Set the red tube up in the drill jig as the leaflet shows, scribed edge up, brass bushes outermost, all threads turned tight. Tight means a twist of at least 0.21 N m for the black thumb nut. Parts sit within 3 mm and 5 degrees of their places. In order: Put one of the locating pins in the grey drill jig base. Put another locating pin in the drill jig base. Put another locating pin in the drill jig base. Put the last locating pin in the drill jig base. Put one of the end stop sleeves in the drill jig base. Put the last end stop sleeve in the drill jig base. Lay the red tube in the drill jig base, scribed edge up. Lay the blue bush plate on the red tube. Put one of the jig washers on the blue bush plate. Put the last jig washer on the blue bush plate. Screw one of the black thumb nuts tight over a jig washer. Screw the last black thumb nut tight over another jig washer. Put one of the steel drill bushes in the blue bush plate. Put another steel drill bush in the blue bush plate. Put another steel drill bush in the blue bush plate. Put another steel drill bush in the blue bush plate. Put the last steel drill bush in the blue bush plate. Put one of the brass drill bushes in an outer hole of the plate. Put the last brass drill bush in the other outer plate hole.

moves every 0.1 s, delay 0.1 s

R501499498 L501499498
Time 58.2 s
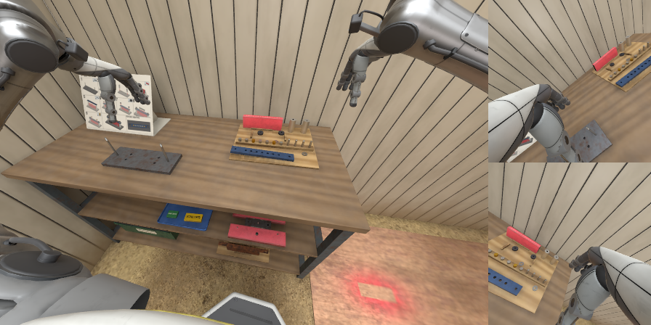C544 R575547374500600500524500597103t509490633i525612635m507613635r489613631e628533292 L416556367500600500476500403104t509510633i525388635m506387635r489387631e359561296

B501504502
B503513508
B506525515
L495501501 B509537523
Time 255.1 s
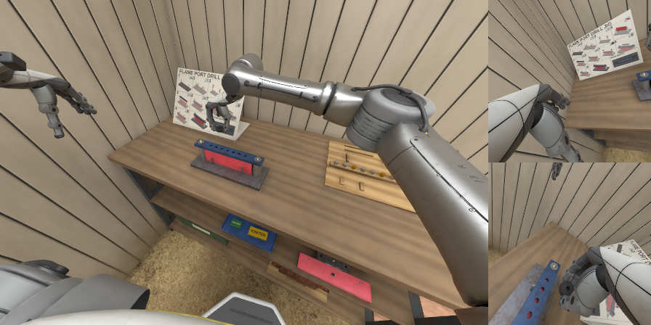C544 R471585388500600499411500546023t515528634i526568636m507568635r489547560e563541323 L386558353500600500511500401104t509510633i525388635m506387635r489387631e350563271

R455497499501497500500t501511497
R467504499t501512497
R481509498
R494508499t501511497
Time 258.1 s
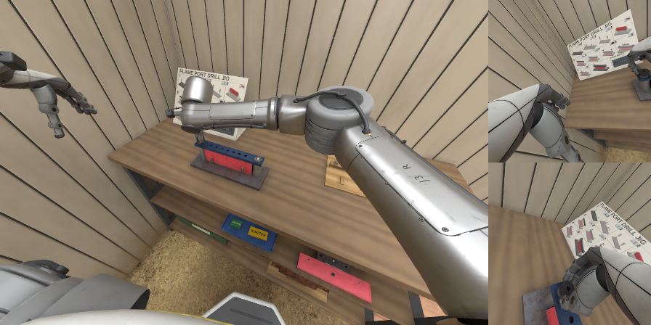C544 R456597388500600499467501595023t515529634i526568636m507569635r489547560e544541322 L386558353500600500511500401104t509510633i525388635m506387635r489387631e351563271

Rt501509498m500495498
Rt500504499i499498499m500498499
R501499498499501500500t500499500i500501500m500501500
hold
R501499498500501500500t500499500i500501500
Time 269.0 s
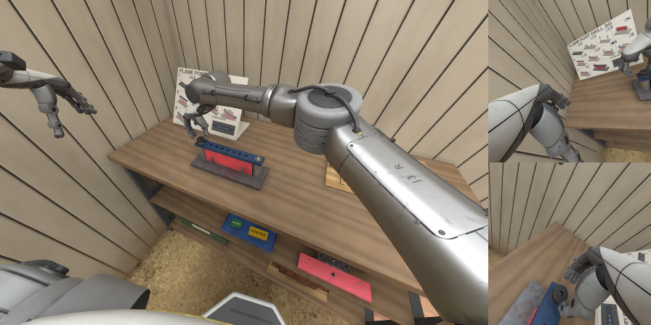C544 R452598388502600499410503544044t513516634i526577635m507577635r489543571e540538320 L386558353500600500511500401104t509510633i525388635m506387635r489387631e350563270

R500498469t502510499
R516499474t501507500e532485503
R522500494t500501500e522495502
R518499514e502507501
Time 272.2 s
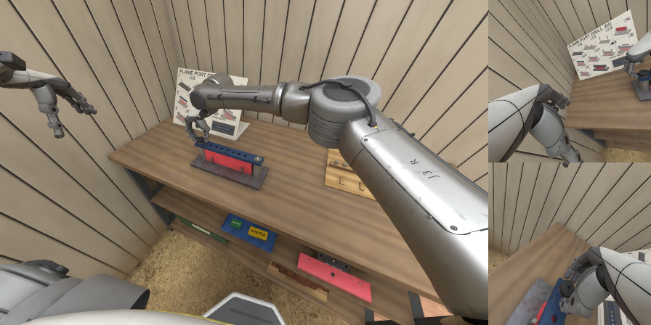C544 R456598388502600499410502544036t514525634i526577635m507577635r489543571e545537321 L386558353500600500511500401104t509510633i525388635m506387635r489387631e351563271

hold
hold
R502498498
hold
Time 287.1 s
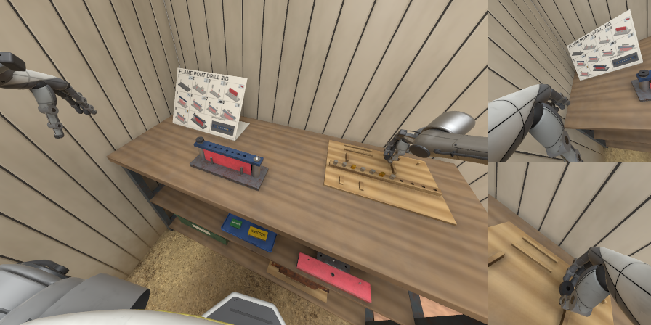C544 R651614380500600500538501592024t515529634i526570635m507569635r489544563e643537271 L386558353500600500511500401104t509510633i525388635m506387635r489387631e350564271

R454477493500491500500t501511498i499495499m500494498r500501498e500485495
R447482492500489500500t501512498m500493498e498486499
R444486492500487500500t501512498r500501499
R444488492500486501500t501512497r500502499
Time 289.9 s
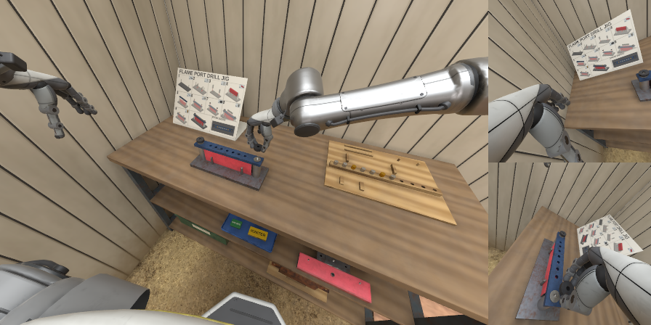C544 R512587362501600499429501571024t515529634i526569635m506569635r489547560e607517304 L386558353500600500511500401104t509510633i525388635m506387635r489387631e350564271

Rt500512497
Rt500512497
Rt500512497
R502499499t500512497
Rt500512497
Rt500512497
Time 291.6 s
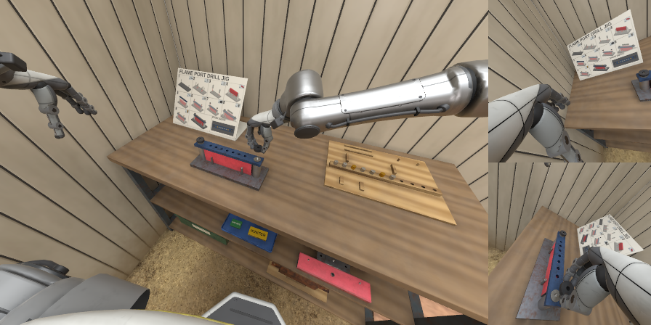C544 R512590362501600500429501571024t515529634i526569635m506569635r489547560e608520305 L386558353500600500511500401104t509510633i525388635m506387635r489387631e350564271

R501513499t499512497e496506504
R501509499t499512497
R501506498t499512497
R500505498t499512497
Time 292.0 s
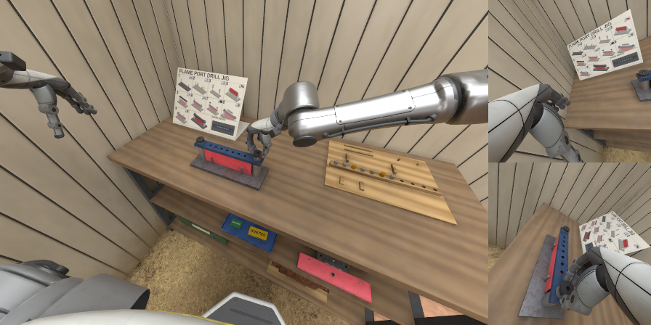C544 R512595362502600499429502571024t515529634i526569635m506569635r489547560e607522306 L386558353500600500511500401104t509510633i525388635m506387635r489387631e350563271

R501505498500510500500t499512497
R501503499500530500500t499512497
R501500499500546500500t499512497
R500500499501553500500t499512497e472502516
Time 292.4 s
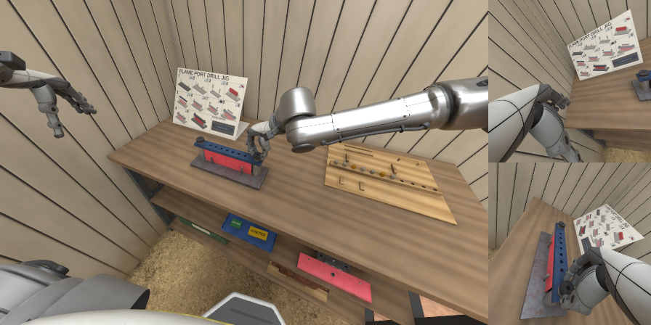C544 R512597362501600498452502588023t515529634i526569635m506569635r489547560e605525309 L386558353500600500511500401104t509510633i525388635m506387635r489387631e350563271

R500500499501544500500t499511497
R500500498501523499500t499512497
Rt499512497
Rt499512497
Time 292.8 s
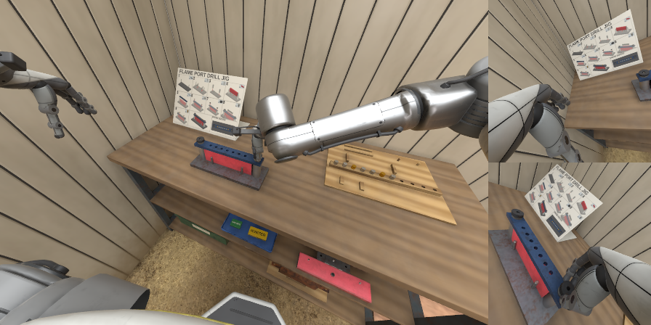C544 R513597362500600499500501600024t515529634i526569635m506569635r489547560e597525312 L386558353500600500511500401104t509510633i525388635m506387635r489387631e350563271

R501499499500500500500t498512497
R501500499t499506499i500498500m500496499
R501500498500501500500t500501500i500499500m500499500
Rt500499500i500501500m500501500
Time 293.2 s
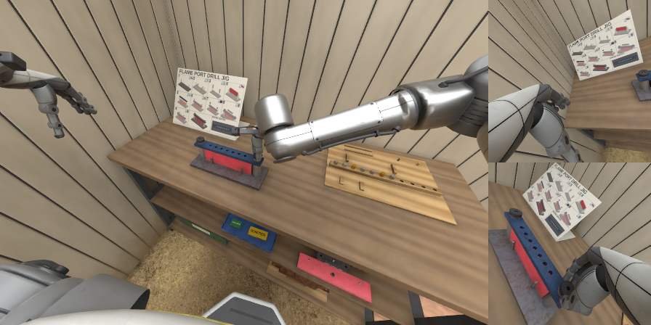C544 R512597362500600499500501600025t515529634i526570636m506570636r489547560e597525312 L386558353500600500511500401104t509510633i525388635m506387635r489387631e350563271

R500500499500501500500
Rt500499500i500501500m500501500
Rt500499500i500501500m500501500
Rt499496500i500505500m500505500
Rt499496500i500506500m500506500r500498505
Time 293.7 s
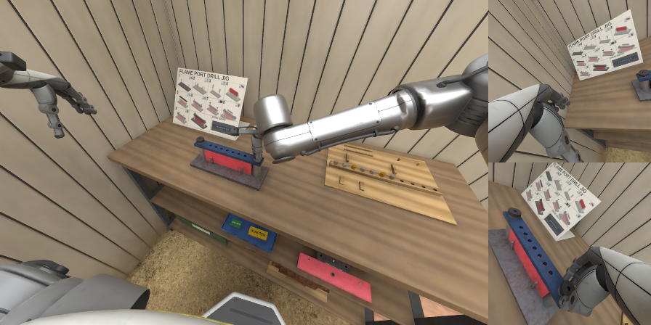C544 R512597362501600499501501600028t515527634i526571636m506572636r489547560e597525312 L386558353500600500511500401104t509510633i525388635m506387635r489387631e350563271

R503499496t500498500r500497507
R506498490500499500500r500497507
R512497487500498500500r500499506
R522498491500496500500
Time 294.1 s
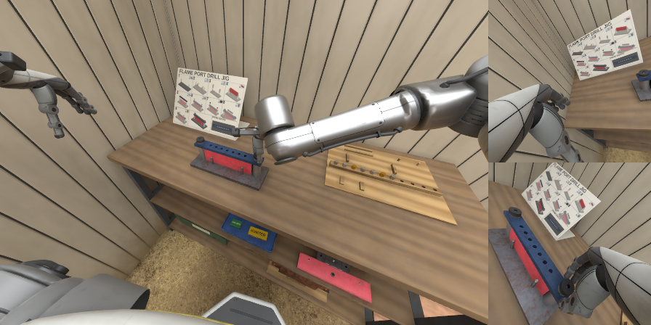C544 R514597360501600499500501600038t514524634i526580636m506578636r489544567e600524311 L386558353500600500511500401104t509510633i525388635m506387635r489387631e350563271

R523499502500495500500r500500503e519500490
R511500519499495500500i498492499e504500498
R493499526500495500500
R477499514500495500500i500499500
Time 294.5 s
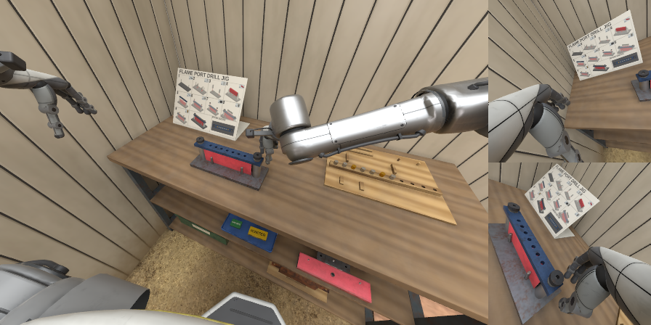C544 R519597365501600498493502600037t514524634i525577635m506578636r489544571e602525310 L386558353500600500511500401104t509510633i525388635m506387635r489387631e350564271

R469499499500495500500i500501500
R467498495501494501500
R472498489501495501500t502510499i500501500e481500508
R484499475501495500500t502511499e494497502
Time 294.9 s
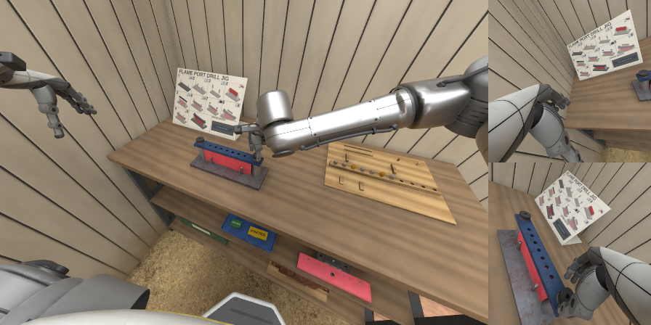C544 R507596365501600499485502599041t513519635i525577635m506578636r489544571e594525314 L386558353500600500511500401104t509510633i525388635m506387635r489387631e350563271

R500500471500495500500t501503499e508497496
R517499485500495501500
R526499499500495501500t500498500
R529500506500495500500
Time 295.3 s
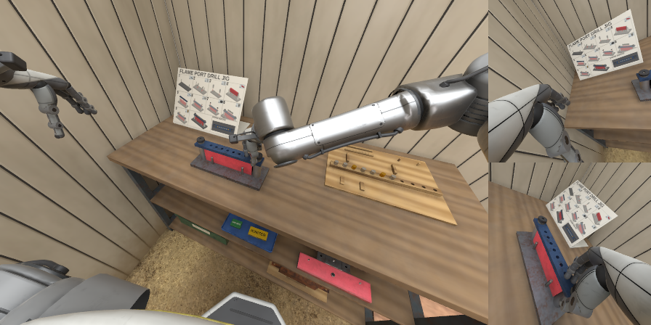C544 R509596357501600499477501597037t514525634i525577635m507582636r489544571e601525311 L386558353500600500511500401104t509510633i525388635m506387635r489387631e350563271

R531501506499495500500m499492498
R529500505499495500500m500491498
R520500510500495500500i498493499m500496499
R501499522500495500500i499491499m500501500e494500504
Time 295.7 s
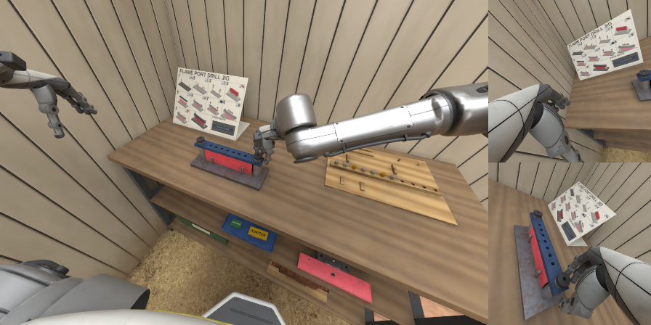C544 R520597361501600499470501595038t514524634i526581636m507576635r489544571e610526305 L386558353500600500511500401104t509510633i525388635m506387635r489387631e350563271

R484499523500495500500i500497499e480499512
R474499506500495500500i501500500
R472499491501495500500i500501500
R470498485501495500500
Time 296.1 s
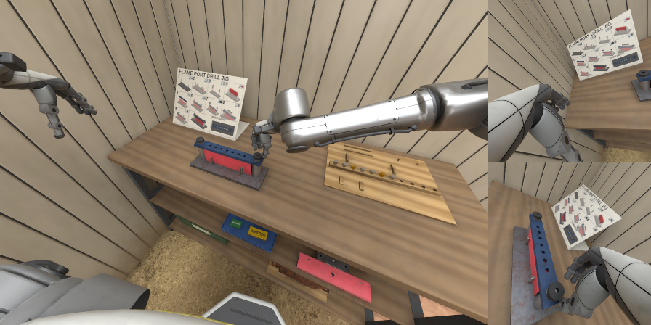C544 R513597366501600498462502593043t513518634i526576635m507577635r489544571e603525309 L386559353500600500511500401104t509510633i525388635m506387635r489387631e350564270

R475499481501495500500t502510499
R490499472500495500500t502511499
R507499472500495501500t501503500e515498492
R520499489500495501500t500499500e520498489
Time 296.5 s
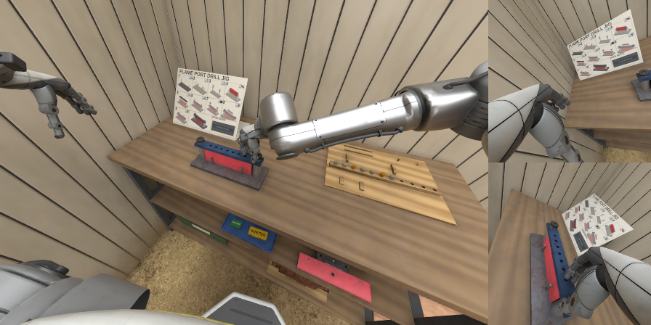C544 R506597357502600499455502589035t515526634i525577635m507578635r489544571e603525310 L386559353500600500511500401104t509510633i525388635m506387635r489387631e351564271

R526499506500495501500e519499489
R527500514500495500500
R528501515500495499500m498493499
R526501512499495500500i500499500m499492498
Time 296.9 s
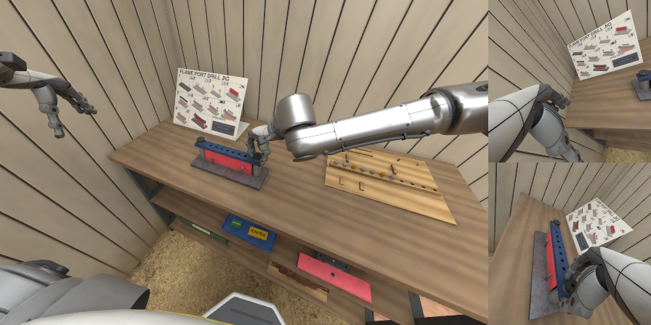C544 R515597360501600500448501585040t514524634i527581635m507581636r489544571e610525305 L386558353500600500511500401104t509510633i525388635m506387635r489387631e351563271

R517500514499496500500i499494500m500497500
R496499520500495500500i499492499
R479499517501495500500i499497500m500501501
R473499500500495500500i499500500m500501500
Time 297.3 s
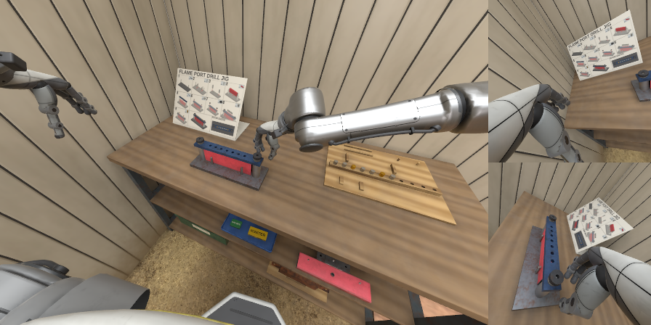C544 R517597368501600499441501581035t514524634i526576635m507576635r489544571e606525307 L386558353500600500511500401104t509510633i525388635m506387635r489387631e349564271

R474499484500495500500i500501500
R474498478501495500500e486498507
R480498474501495500500t502510500e492498504
R498499469500495500500t502511500e509499495
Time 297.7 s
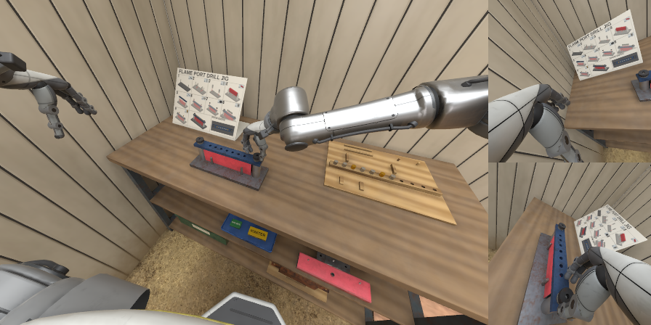C544 R506597362502600500436501577041t513519634i525577635m507577635r489544571e602524310 L386558353500600500511500401104t509510633i525388635m506387635r489387631e350564271

R515500475500495501500t501504500e520499488
R523500495500495501500t500499500
R523500512499496500500t500498500
R521500519499498500500
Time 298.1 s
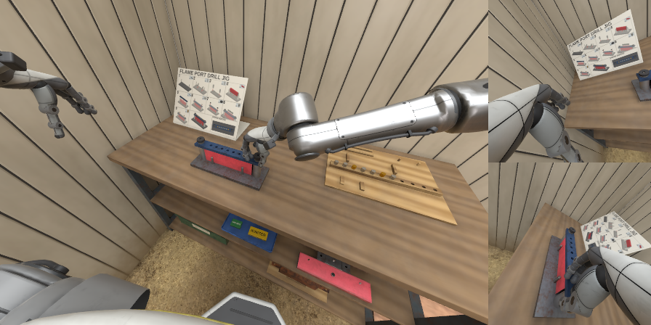C544 R511597356501600500430501571037t514525634i526577635m508581636r489544571e609523305 L386558353500600500511500401104t509510633i525388635m506387635r489387631e350563271

R522500520500500500500m499493499
R523500517m499492498
R514500516
R493500519i499493500m499500500
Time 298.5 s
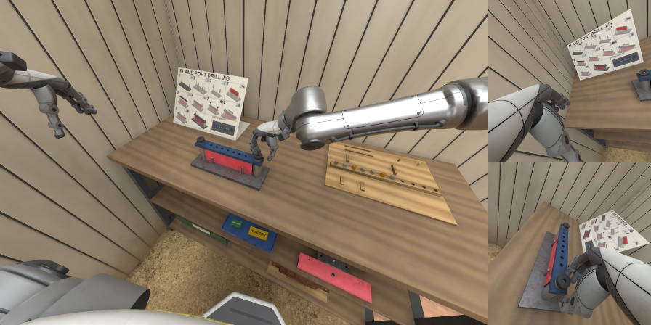C544 R519597364501600499429501570038t514524634i526581636m507576635r489544571e612523303 L386558353500600500511500401104t509510633i525388635m506387635r489387631e350563271

R476499513m500501501
R474499495i499500500e481499511
R478499480i500501500
R477498475
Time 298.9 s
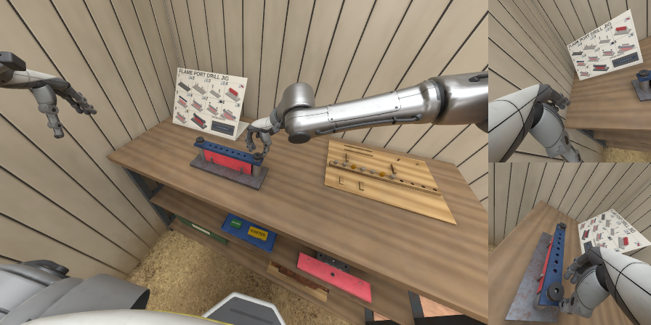C544 R512597366502600499429502571042t513518635i525576636m507577636r489544571e605522307 L386558353500600500511500401104t509510633i525388635m506387635r489387631e350564270

R482498473t502510499
R499499469t502512499
R515500476t501504500
R522500496t500499500
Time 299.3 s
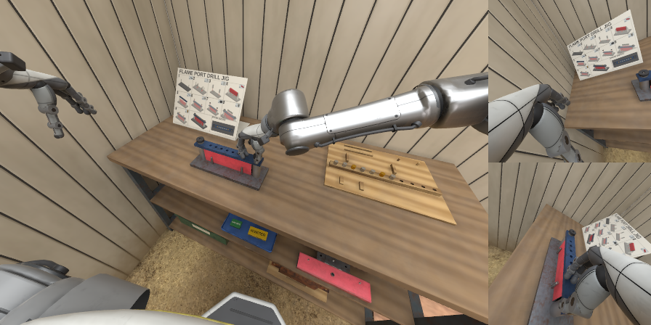C544 R508597355501600500429501571035t515526634i526577636m507577636r489544571e608524306 L386558353500600500511500401104t509510633i525388635m506387635r489387631e351563271

R522500513
R520500520e503494496
R522500521m498494498
R523499517m499492497
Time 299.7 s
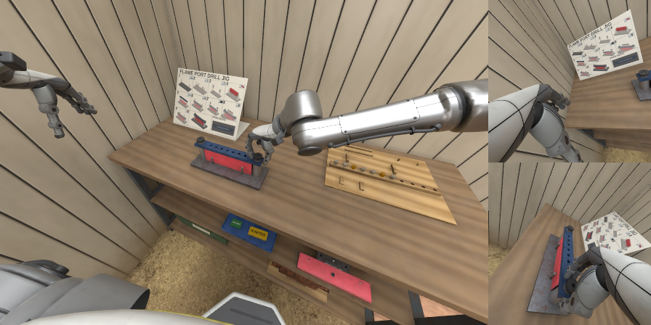C544 R515597360501600500429501570040t514524634i527580636m507581637r489544571e611522304 L386558353500600500511500401104t509510633i525388635m506387635r489387631e351563271

R520499511i499495499m500497499
R511499505i499493499m501500500
Ri499496499m500501501
Ri500499500
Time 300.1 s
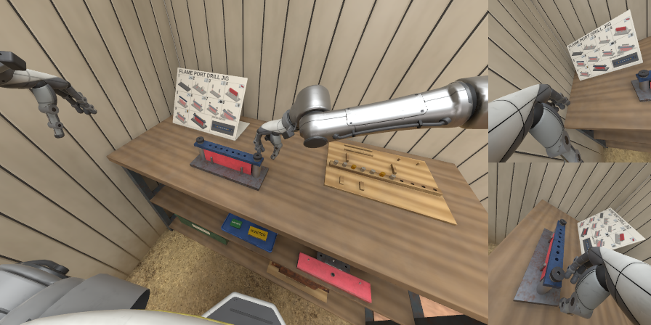C544 R521597365501600500429501571036t514524634i526577635m507576635r489544571e611522303 L386558353500600500511500401104t509510633i525388635m506387635r489387631e350563271

Ri500501500
hold
R500499499
R489499507
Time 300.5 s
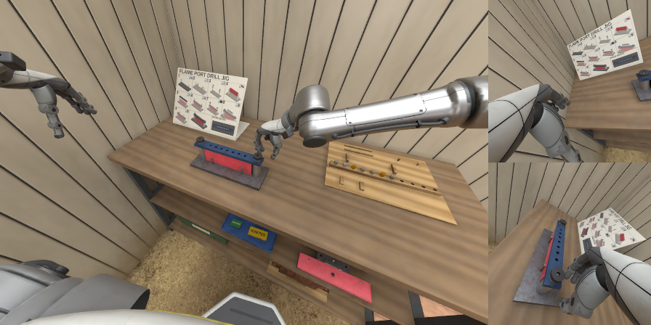C544 R521597365501600500429501571036t514524634i526577635m507577635r489544571e612522303 L386558353500600500511500401104t509510633i525388635m506387635r489387631e350563271

R477500515
R473500504
R477499486
R479498476e491499505
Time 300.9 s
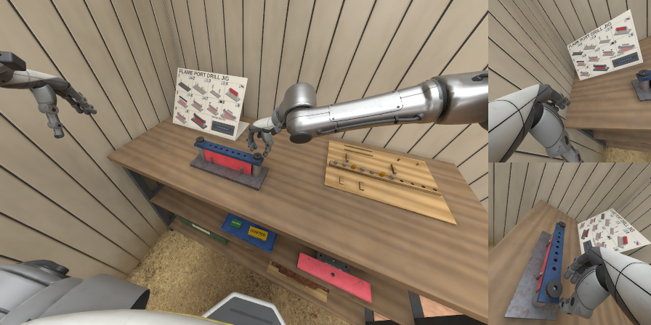C544 R512597367502600499429502571040t514521634i526577635m507577635r489544571e605523307 L386558353500600500511500401104t509510633i525388635m506387635r489387631e350563270

R477498473t501507500
R489498471t502511499
R508500470
R520500486t500501500
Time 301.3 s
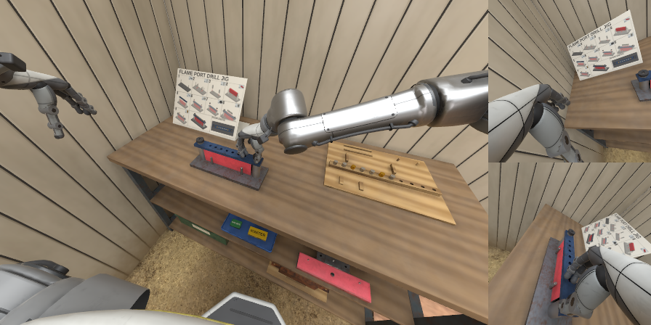C544 R507597357502600500429501571036t514525634i526577635m507577635r489544571e606523307 L386559353500600500511500401104t509510633i525388635m506387635r489387631e351564271

R523500506
R521500518
R522500521
R523500518m499492498
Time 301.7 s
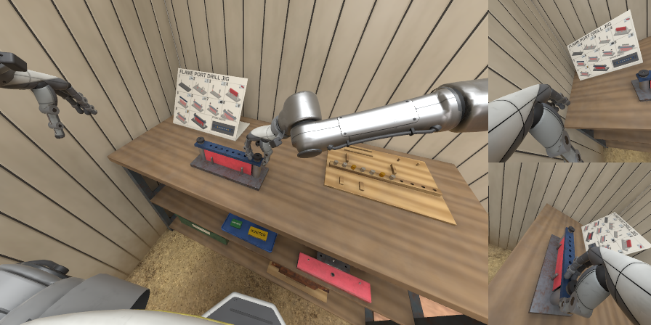C544 R514597360501600500429501570040t514524634i526578635m507583637r489544571e610523305 L386558353500600500511500401104t509510633i525388635m506387635r489387631e350564271

R521500516m499494498e502496497
R503500517i498493500m500499500e489497506
R482499518i499494500e476500515
R473499504i500499500
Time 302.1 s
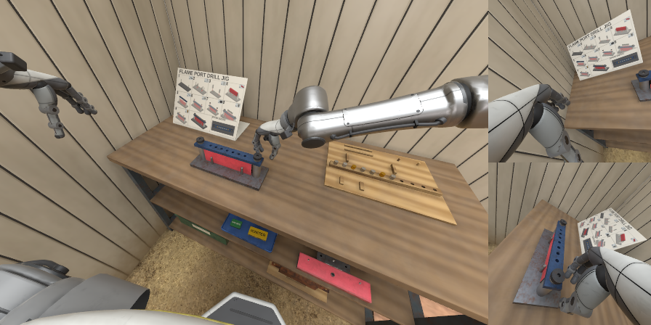C544 R517598367501600499429501571036t514524634i525577636m506576635r489544571e606522306 L386558353500600500511500401104t509510633i525388635m506387635r489387631e349563271

R476499486m500501500
R479498477
R477498474i500501500
R490499472t502511499
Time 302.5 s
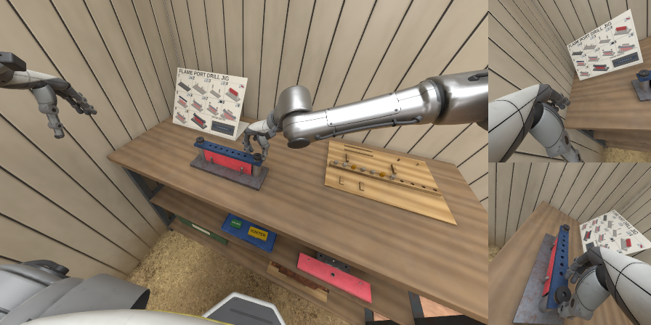C544 R507597362501600499429501571044t513516635i525577636m507577635r489544571e602522309 L386558353500600500511500401104t509510633i525388635m506387635r489387631e350564271

R508500470
R520499486t500501500
R522499506e509495493
R520500518
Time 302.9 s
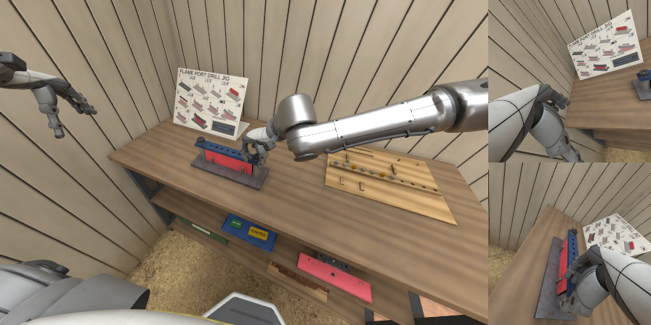C544 R511597355501600500429501571036t514525634i525577636m507578636r489544571e609522305 L386558353500600500511500401104t509510633i525388635m506387635r489387631e350563271

R521501521t500499500
R523501518m499492499
R521500516m500493499
R504500517i499493499m500499500
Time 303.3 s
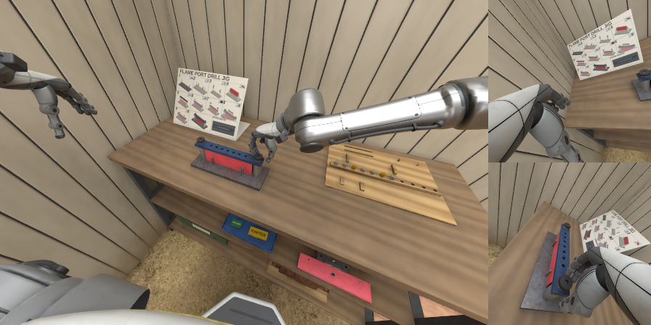C544 R519598363501600500429501570039t514524634i526583636m507577636r489544571e612522303 L386559353500600500511500401104t509510633i525388635m506387635r489387631e351564271

R482499518
R473499504i500499500
R476499486e486499507
R478498477
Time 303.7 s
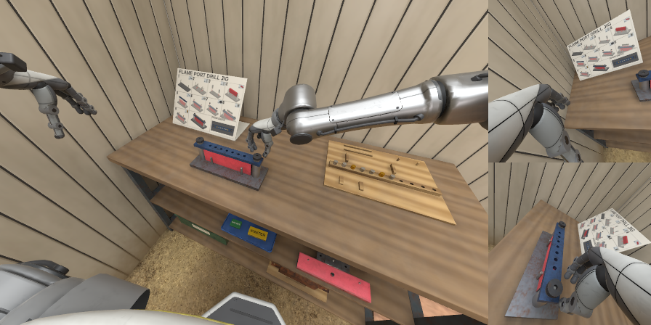C544 R512598367502600499429502571038t514522635i526577635m507577636r489544571e604522307 L386559353500600500511500401104t509510633i525388635m506387635r489387631e350564270

R477498474
R490498472t502511499
R508499470
R520500485t500502500
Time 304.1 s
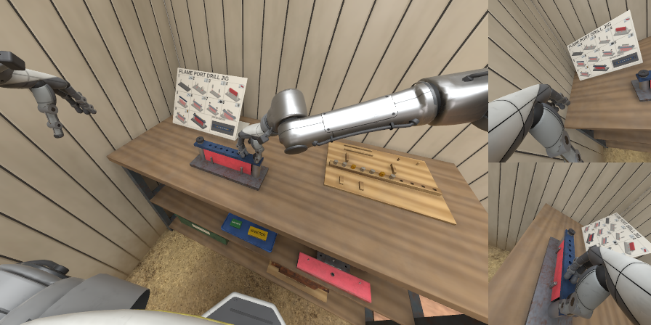C544 R507597357502600500429501571036t514524634i526577636m507577636r489544571e606522307 L386558353500600500511500401104t509510633i525388635m506387635r489387631e350563271

R522500506t500499500
R520500518
R522500521m499497499e503494496
R523500518m498492498
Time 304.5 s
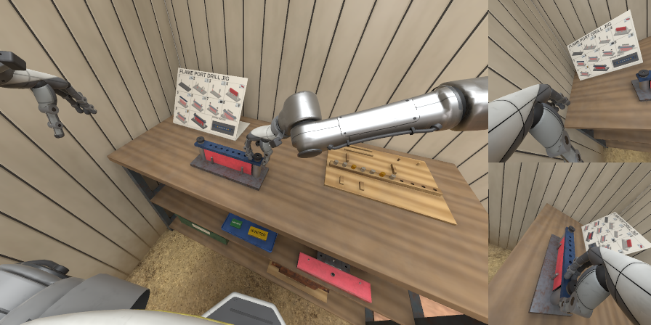C544 R514597359501600500429501570040t514524634i526578636m508583637r489544571e610521304 L386558353500600500511500401104t509510633i525388635m506387635r489387631e350563271

R521499516m499493498
R503500517i498493499m500499500
R482499518i499494499
R473499505i500499500
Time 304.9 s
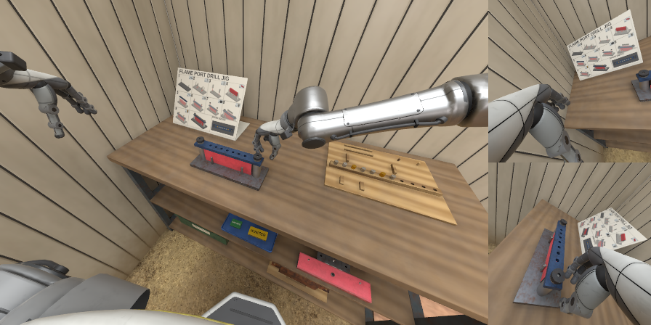C544 R517598367501600499429501571035t514524634i525577635m506576635r489544571e606521306 L386558353500600500511500401104t509510633i525388635m506387635r489387631e349563271

R476499487i500501500m500501500
R479499477
R477499473i500501500e490501506
R489499471t502511499
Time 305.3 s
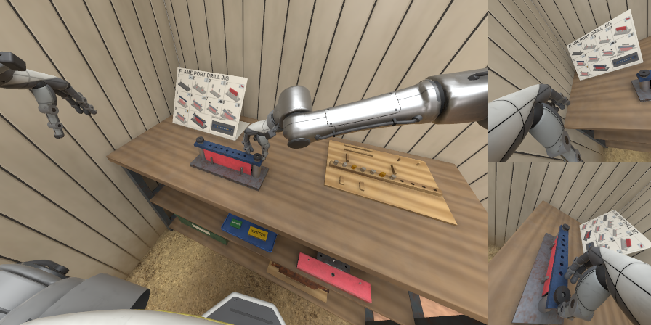C544 R508598363501600499429501571044t513516635i525577635m507577635r489544571e602522309 L386558353500600500511500401104t509510633i525388635m506387635r489387631e350563271

R507499470t501508499
R520500486t500502500
R523499506t500499500
R521500518
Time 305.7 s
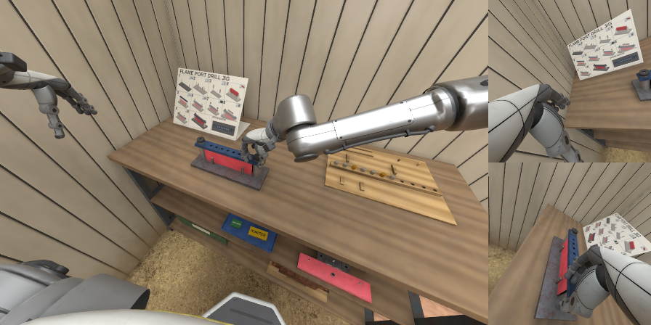C544 R511598355501600500429501571035t515526634i525577635m507578635r489544571e609522305 L386558353500600500511500401104t509510633i525388635m506387635r489387631e350563271

R522500521
R523500519m498492498
R521499516m499493498
R504499517i499493499m500499500e488496506
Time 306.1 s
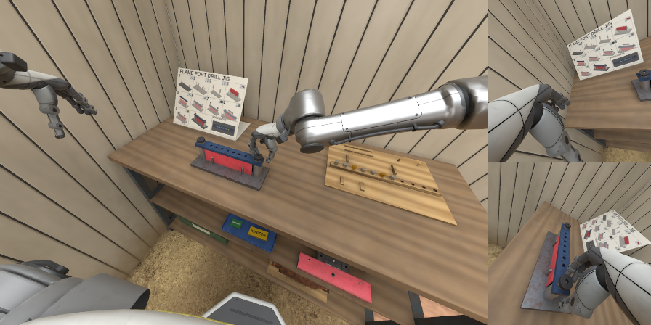C544 R519598363501600499429501570039t514525634i526583636m506577635r489544571e611521303 L386558353500600500511500401104t509510633i525388635m506387635r489387631e351563271

R482499518i500494499
R472499505i500499500
R477499487
R493499480
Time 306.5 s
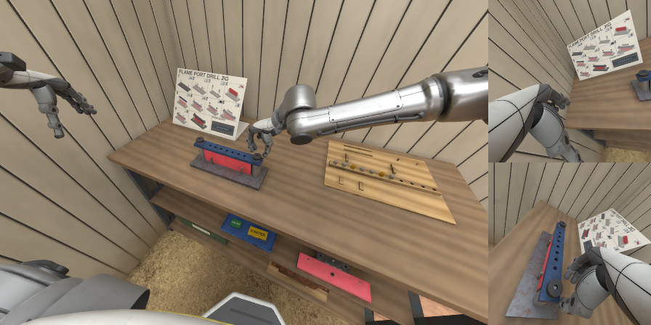C544 R512598368502600499429502571038t514522634i526576635m507577635r489544571e604521307 L386558353500600500511500401104t509510633i525388635m506387635r489387631e350564270

R504500481i500501500
R507500489t501507500
hold
Rt500501500
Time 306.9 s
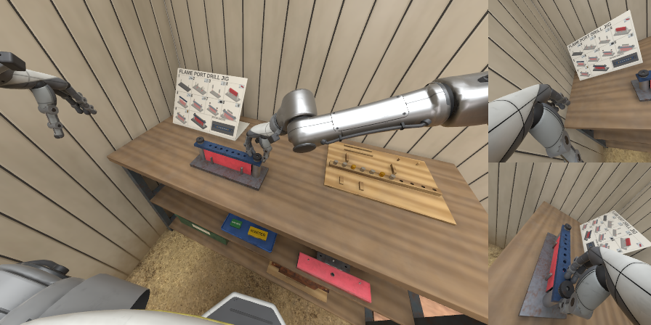C544 R512598362501600500429501571036t514525634i526577635m507577635r489544571e606522307 L386558353500600500511500401104t509510633i525388635m506387635r489387631e350564271

Rt500499500
R502499498
R507498495
R512497495
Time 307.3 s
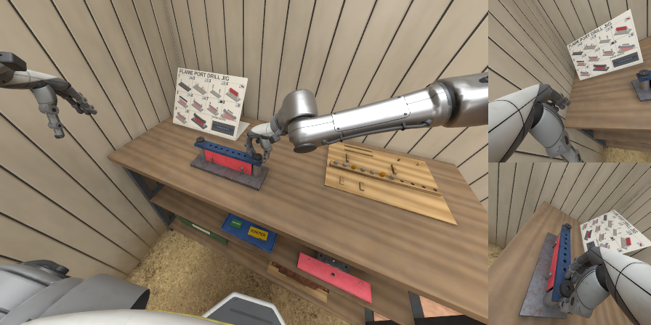C544 R513598362501600500429501571036t514524634i526577635m507577635r489544571e608521305 L386558353500600500511500401104t509510633i525388635m506387635r489387631e350563271

R518498502
R521499512
R506500519i499493499e490496505
R484499520i499493499
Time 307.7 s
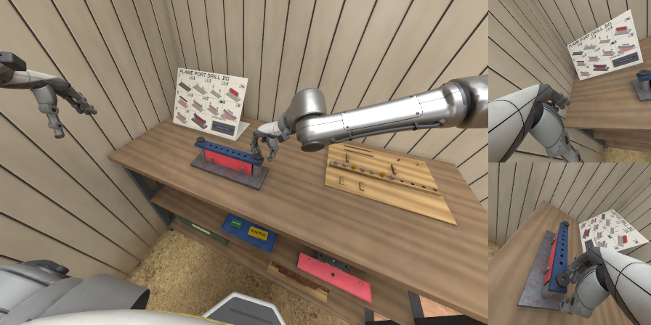C544 R520598365501600500429501571038t514524634i526579636m507577635r489544571e609520304 L386558353500600500511500401104t509510633i525388635m506387635r489387631e350563271

R474498505i500498500
R476499486i500501500
R478499476
R477498474t501507499i500501500
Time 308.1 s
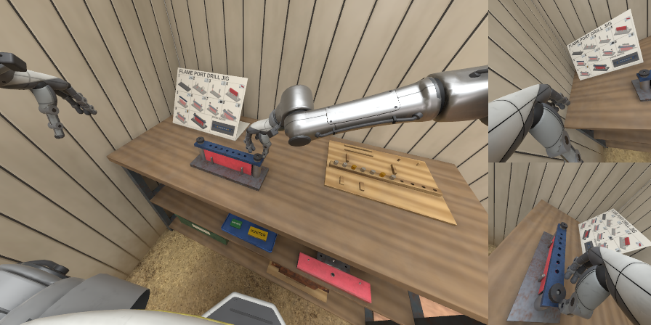C544 R510598365502600499429502571045t513516635i526577635m507577635r489544571e603521308 L386558353500600500511500401104t509510633i525388635m506387635r489387631e350564270

R490498472t502512499
R508500470
R519500485t500501500e517497489
R522499506
